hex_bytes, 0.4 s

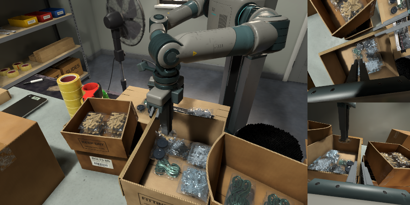R -22 508 614, -31 42 -85, -94 0 34, 14. L 18 449 472, 0 100 0, 54 0 84, 7. Camera 714, -3 59 81, 100 5 0

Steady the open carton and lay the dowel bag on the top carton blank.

800800800800800800E9383780E7E2800800800EF0
